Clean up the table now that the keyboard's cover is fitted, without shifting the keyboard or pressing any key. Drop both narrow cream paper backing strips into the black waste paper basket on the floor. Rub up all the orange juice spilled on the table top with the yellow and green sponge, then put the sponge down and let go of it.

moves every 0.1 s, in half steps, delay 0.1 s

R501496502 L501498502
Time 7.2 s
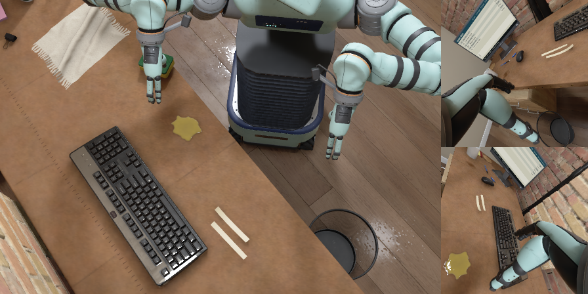C569 R451753392500600500487500401081t513490603i518589604m503590605e406745460 L555766360500600500513500599081t513510603i518411604m503410605e628746390

Lm500501500
L502496501i498500500m500516499
Li496500500m500537488
Li496500500m501548468
Li497500500m502537463
Lm502518472
Lm501505487
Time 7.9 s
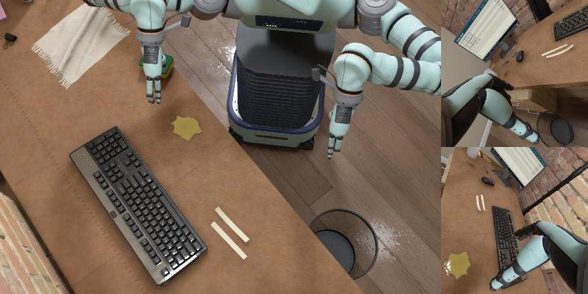C569 R451753392500600500487500401081t513490603i518589604m503590605e406745460 L555766360500600500513500599062t513510603i514411604m505461573e629746390

Lm500502494
Lm500500495
R502506499 L501508502e502498501
R501526498502500499500e499526488 L499526498502500499500e508496506
R501544496e497540490 L501542496e509506502
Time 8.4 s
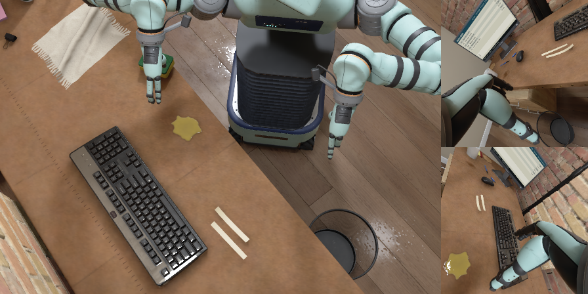C569 R451755392500600500487500401081t513490603i518589604m503590605e406748459 L555768360500600500513500599061t513511603i513411604m505463562e629745391

R499548496e498544494 L501548498e508518500
R501540502e498546492 L501542502e505524497
R502528508e498546486 L502526506e503522497
R501512510498500501500e498548476 L502508508498500501500e502518499
R501496512e498540469 L503494510e501508502
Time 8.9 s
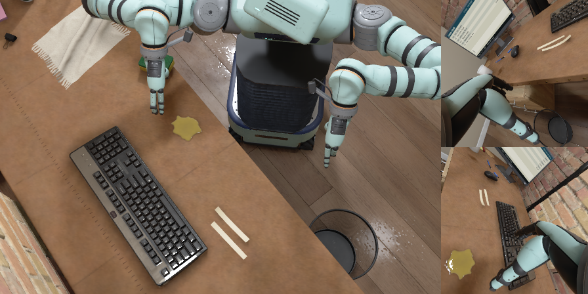C569 R451766391500600501487501401081t513490603i518589604m503590605e405760457 L555780360500600501513499599061t513511603i513411604m505463562e631750391

hold
hold
hold
L501500502500500500500
L495502497500502500500t500497501i500503501
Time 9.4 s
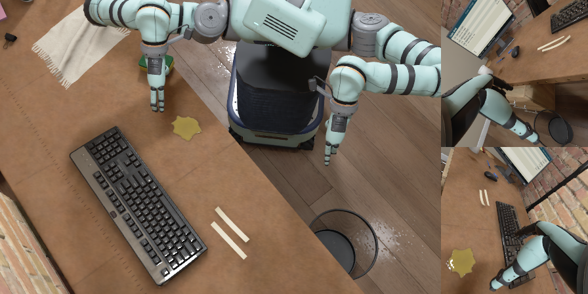C569 R451766393500600500487500401081t513490603i518589604m503590605e405762456 L555779361500600500513500599061t513511603i513411604m505463562e631750391

L473510482500510500500t500492501i499508501
L448518468498516501500t500489497i499511496
L431526458498522501500t500489493i500513491
L421528450499528502500t500489488i500512487
L418530447499528502500t500490489i501510490
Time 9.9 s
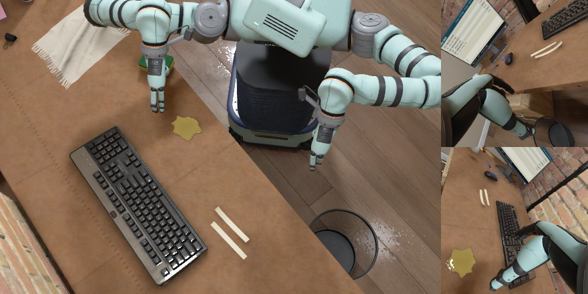C569 R451766392500600500487500401081t513490603i518589604m503590605e405762455 L542784353501600500527500596041t513498600i513426599m505463562e620756382

L416532447497528503500t501488492i501510494
L416532447497528503500t501489496i501508498
L416530447497528503500t500496499i500502499
L416530447497528503500t500488497i501511497m500500498
L418532449497528503500t500498500i500502501m500500501
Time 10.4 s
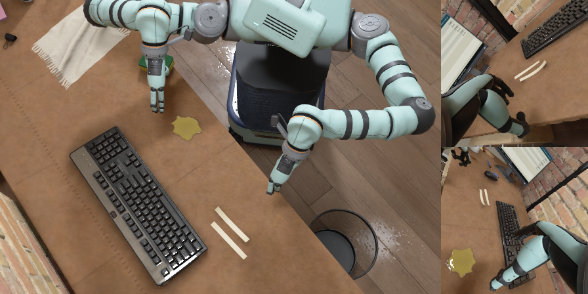C569 R451766392500600500487500401081t513490603i518589604m503590605e405762456 L518793338500600500552500586021t514484591i514438591m505463562e599768372

L420534448497526503500i500501501m500500501
L425538449497524503500t500503500i500500501m500500501
L436550453497520503500t500501500i500498500
L448558458496514501500i500499500
L464556466
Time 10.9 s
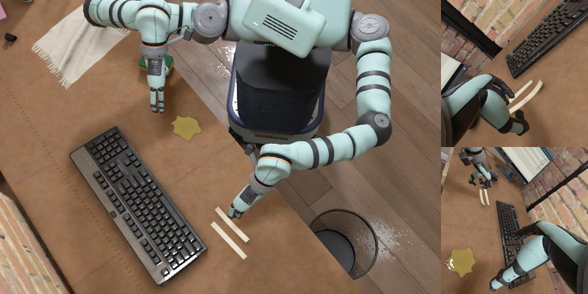C569 R451766392500600500487500401081t513490603i518589604m503590605e405762455 L498805324499600500569501572017t514482590i514441591m505463562e578779372

L479546476497502503500
L491524490
hold
hold
L502496501
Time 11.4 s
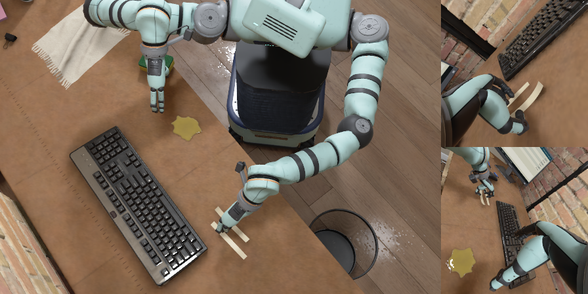C569 R451766392500600500487500401081t513490603i518589604m503590605e405762456 L493813319498600499571502571017t514481590i514440591m505463562e574783372

hold
hold
L503502503
L503506503
L503508503
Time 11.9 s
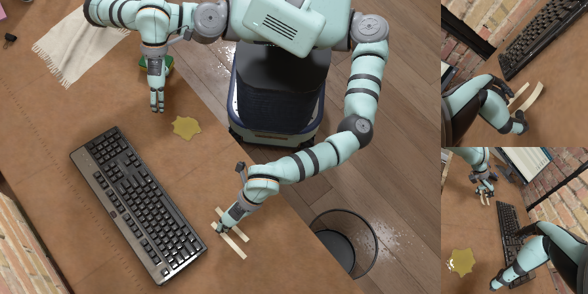C569 R451766392500600500487500401081t513490603i518589604m503590605e405762455 L493814319498600498570502571017t514481590i514440591m505463562e574783372

L503508503
L503508503
L503508503
L502508501
L502506501
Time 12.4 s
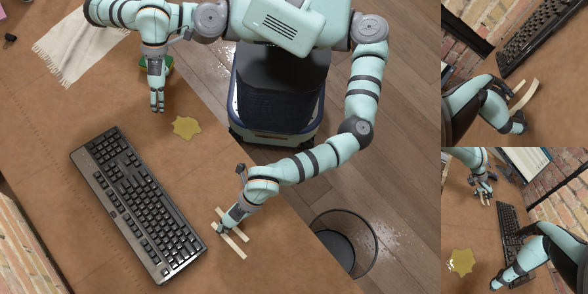C569 R451766392500600500487500401081t513490603i518589604m503590605e405762455 L493818319498600498570502571017t514481590i514440591m505463562e575785372

L503506503
L503508503
L503508503
L502496501
hold
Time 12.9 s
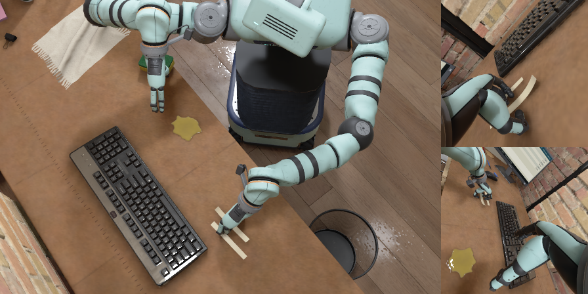C569 R451766392500600500487500401081t513490603i518589604m503590605e405762456 L493819319498600498570503571017t514481590i514439591m505463562e575786372

hold
hold
hold
hold
hold
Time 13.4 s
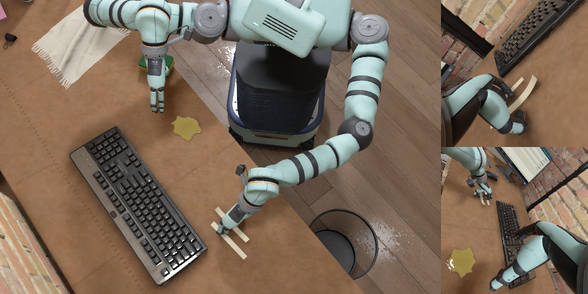C569 R451766392500600500487500401081t513490603i518589604m503590605e405762455 L493819319498600498570502571017t514481590i514440591m505463562e575786372

L503498503
L503500503
hold
L501502502t501499501i500501501
Lt501496500i501505500
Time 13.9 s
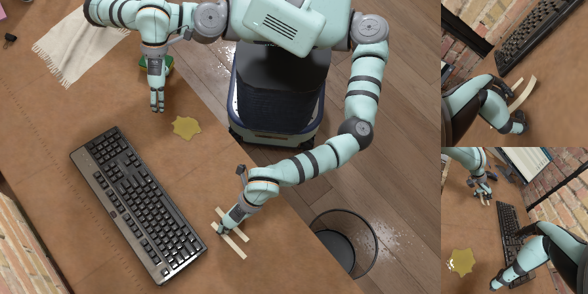C569 R451766392500600500487500401081t513490603i518589604m503590605e405762456 L493819319498600498570502571017t514481590i514440591m505463562e575786372

hold
L503502503t501496500i501505500
Li500505500
Lt500498501
Lt500498500i500504500
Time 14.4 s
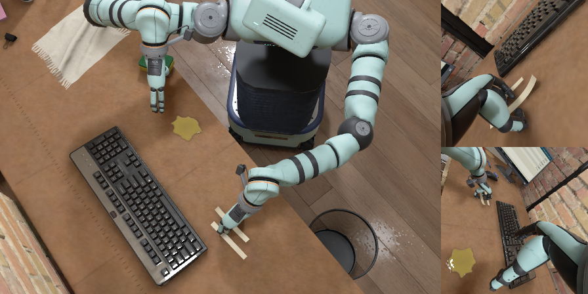C569 R451766392500600500487500401081t513490603i518589604m503590605e405762455 L493819319498600498570502571011t514478590i515446591m505463562e575786372

Lt500497500i500504500
Lt500496500i500504500
Li500504501
Lt500496501i500504501
Li500504501
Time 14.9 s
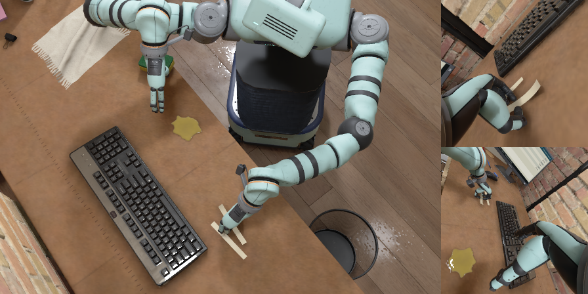C569 R451766392500600500487500401081t513490603i518589604m503590605e405762455 L493819319498600498570502571005t514474590i515450591m505463562e575786372

Lt501497500i501505500
Lt501497500i501505500
Lt501496500i501505500
Lt500496500i500504500
Lt500496500i500504499
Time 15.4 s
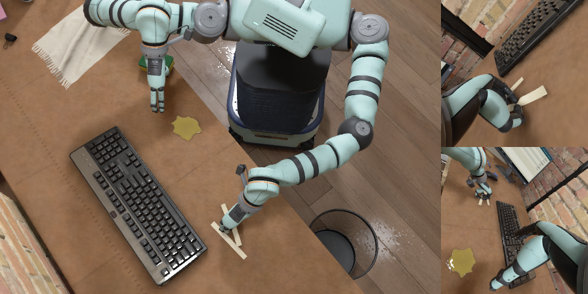C569 R451766392500600500487500401081t513490603i518589604m503590605e405762455 L493819319498600498570502571000t515471590i516456591m505463562e575786372

Lt500496500i500504499
Lt500496500
Lt500495500
Lt500498499
Lt501495497i501505497m500500498
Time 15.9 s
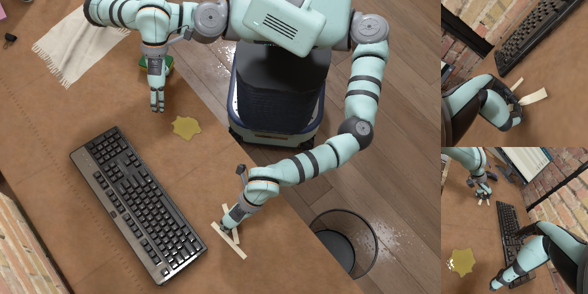C569 R451766392500600500487500401081t513490603i518589604m503590605e405762455 L493819319498600498570502571000t514469591i516458592m505463562e575786372

Lt501493496i502507495m500500497
hold
L502500501m500500497
hold
Lm500500497
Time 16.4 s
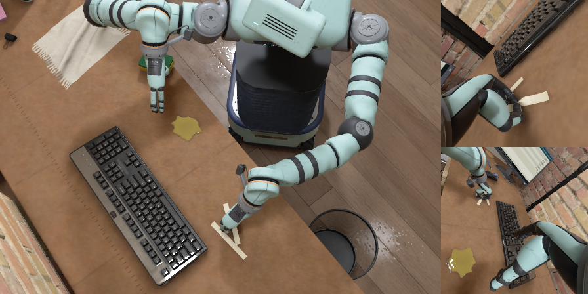C569 R451766392500600500487500401081t513490603i518589604m503590605e405762455 L493819319498600498570502571000t515469590i516458591m505463559e575786372

hold
L503496503m500500497
L509482502
L515462502m500500498
L522450505m500500498
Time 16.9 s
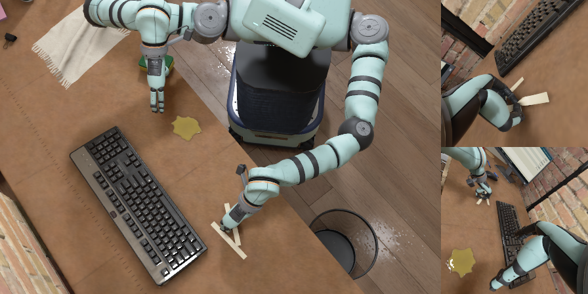C569 R451766392500600501487501401081t513490603i518589604m503590605e405762455 L494817319498600498570502571000t515469590i516458591m506463555e576784372

L528448505
L534450505m500499498
L534456505
L521474503
hold
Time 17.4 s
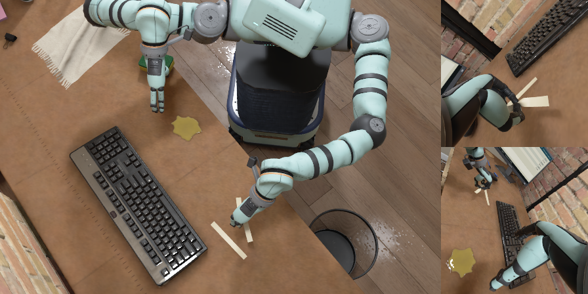C569 R451766392500600500487500401081t513490603i518589604m503590605e405762456 L502804319498600498570503571000t515469590i516458591m506462553e582779371

hold
hold
hold
hold
L505496503
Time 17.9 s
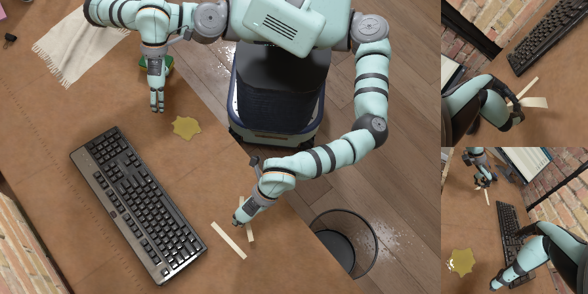C569 R451766392500600500487500401081t513490603i518589604m503590605e405762456 L502804319498600498570502571000t515469590i516458591m506462552e582779371

L505494505
hold
hold
hold
hold
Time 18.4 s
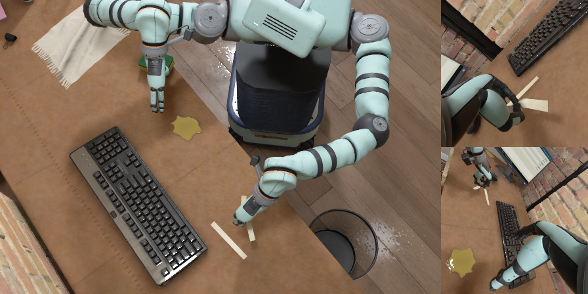C569 R451766392500600500487500401081t513490603i518589604m503590605e405762456 L502804320498600498570502571000t515469590i516458591m506462552e583779371

hold
L537492513502502499500
L573488526502502501500
L593486532503500503500
L599490532505500503500
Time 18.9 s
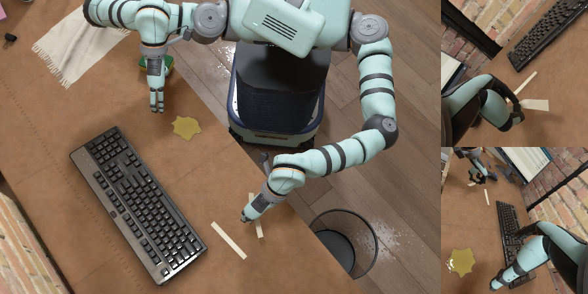C569 R451766392500600500487500401081t513490603i518589604m503590605e405762456 L512803323497600499571503570000t515469590i516458591m506462552e597780370

L600496534505502503500i501506496
L600504534505502503500
L597516533507500502500
L595530531
L588546527504500501500e581518541
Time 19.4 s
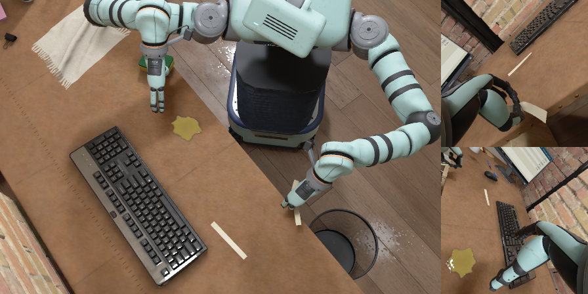C569 R451766392500600500487500401081t513490603i518589604m503590605e405762456 L539805332494600502571503570000t515469590i518459591m506462552e625784378

L578560523504498501500e571522542
L569572517
L558582510504498499500
L550588503501498498500
L544590501499498498500
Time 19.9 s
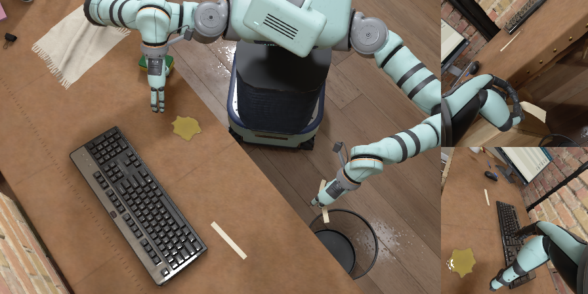C569 R451766392500600500487500401081t513490603i518589604m503590605e405762456 L558825336494600504570501572000t515469590i518459591m506462552e641791388

L538590496499498498500
L538592494499496498500
L535594493
L535592491499498498500
L534592489499498496500
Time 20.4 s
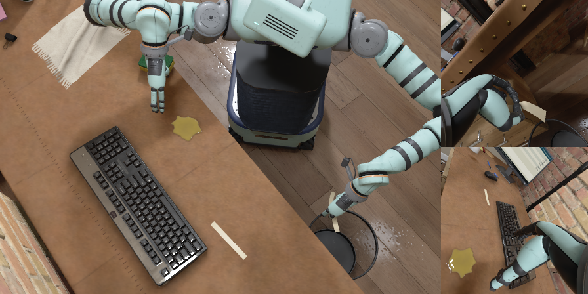C569 R451766392500600500487500401081t513490603i518589604m503590605e405762456 L568852334495600504568500573000t515469590i518459591m506462552e645803394

L534592489
L534592489497498497500
L536590487
L536590487498498499500
L536590488497496497500
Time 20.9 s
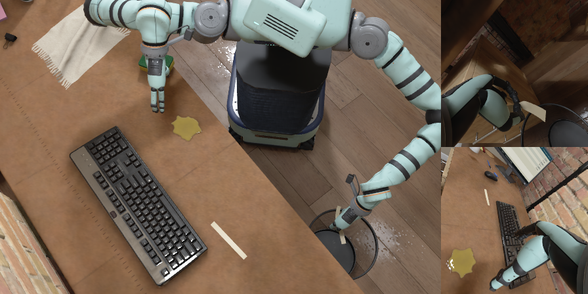C569 R451766392500600500487500401081t513490603i518589604m503590605e405762456 L578878330498600503567499574000t515469590i518459591m506462552e643815397

L538590488
L538590488497496497500
L535590491
L531588494496494499500
L524574496496492499500
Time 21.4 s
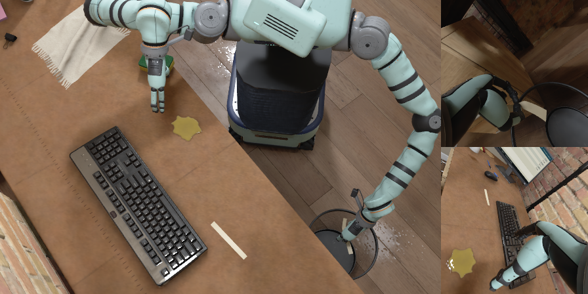C569 R451766392500600500487500401081t513490603i518589604m503590605e405762456 L588905327500600502565499576000t515469590i518459591m506462552e636828399

L516554498498494499500
L508528498
L502506499498498499500
hold
L499494502
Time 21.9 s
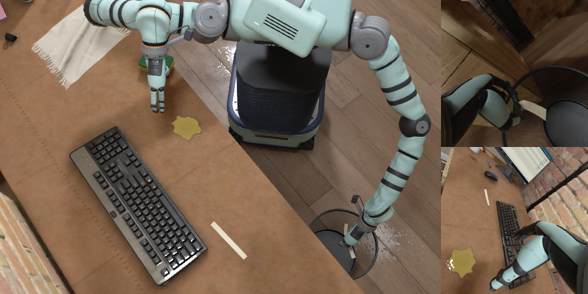C569 R451766392500600500487500401081t513490603i518589604m503590605e405762456 L591915326500600500562500579000t515469590i518459591m506462552e632832400

hold
Lt501494497
Lt500498498i499501498m500501502
Lt499506501i497491501m500502506
Lt499512500i497483501m500500507
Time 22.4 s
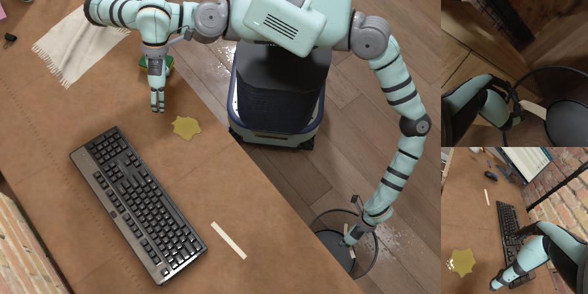C569 R451766392500600500487500401081t513490603i518589604m503590605e405762456 L591915326500600500562500579000t515469590i517458591m506463553e633832400

Lt499513501i497482501m500499507
Lt500509500i498488500m500500505
hold
Lt500501500
hold
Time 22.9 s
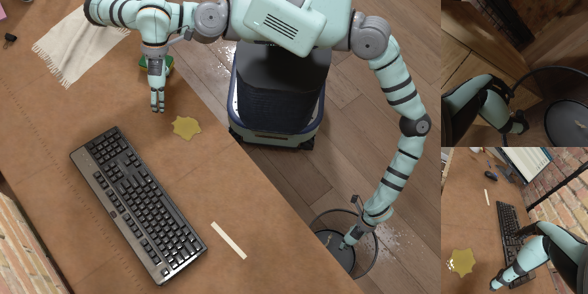C569 R451766392500600500487500401081t513490603i518589604m503590605e405762456 L591915326500600500562500579017t514482591i514440591m506464562e633832400

hold
hold
hold
L499490502
L488466503500502500500e508482490
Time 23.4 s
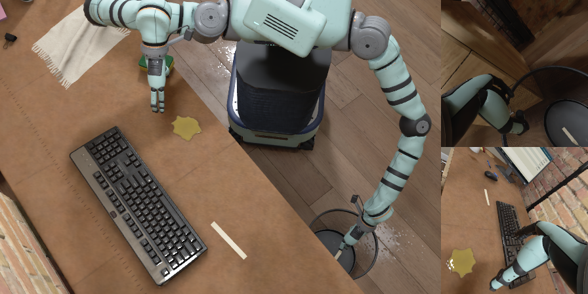C569 R451766392500600500487500401081t513490603i518589604m503590605e405762456 L591915326500600500562500579017t514482591i514440591m506464562e633832400

L478440502502502501500e517468487
L469420506
L461408510502502501500
L460402513
L459402517501502502500
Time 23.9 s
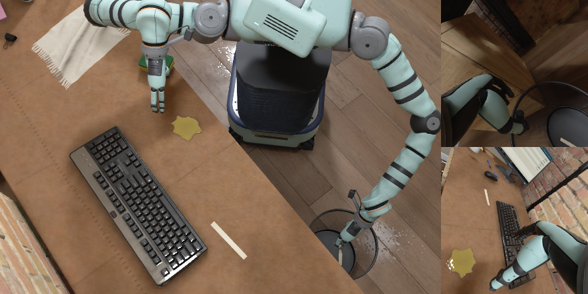C569 R451766392500600500487500401081t513490603i518589604m503590605e405762456 L584896327500600501563499578017t514482591i514440591m506464562e640821398

L459402517
L459402517501502502500
L459402519
L463402518499502502500
L465402517
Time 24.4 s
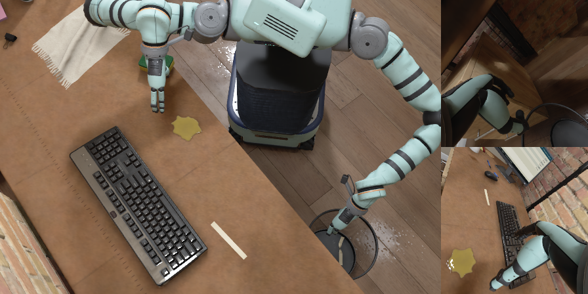C569 R451766392500600501487501401081t513490603i518589604m503590605e405762456 L573870331499600500564501577017t514482591i514440591m506464562e644810396

L465400517
L467400517
L467400517
L469400514501502502500
L468400511
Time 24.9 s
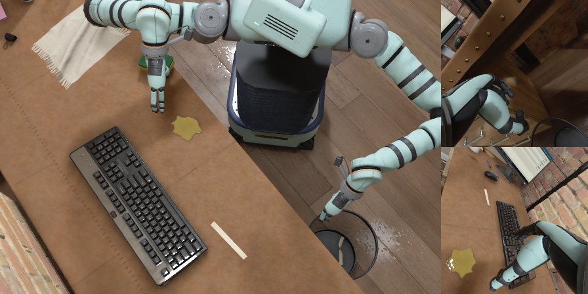C569 R451766392500600500487500401081t513490603i518589604m503590605e405762456 L563843336498600499564502576017t514482591i514440591m506464562e643799391

L465400507500502500500
L462402504
L454408498
L444414490
L429428483500502500500
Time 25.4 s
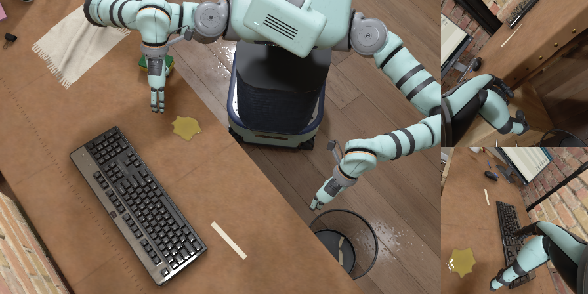C569 R451766392500600500487500401081t513490603i518589604m503590605e405762456 L552817336498600499565502576017t514482591i514440591m506464562e633788382

L420440477
L413454475500502500500
L409466474
L405476475
L403480476
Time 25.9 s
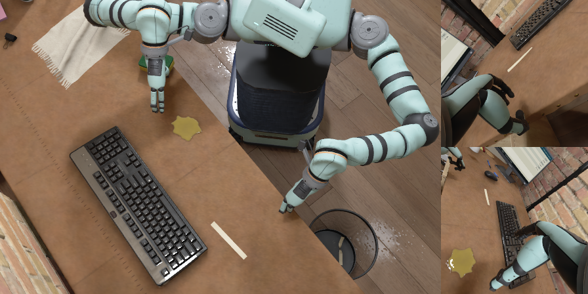C569 R451766392500600501487500401081t513490603i518589604m503590605e405762456 L528804329499600501566500575017t514482591i514440591m506464562e607782372

L403486476496500501500
L403490476
L405494475494500502500
L407502475
L418522472
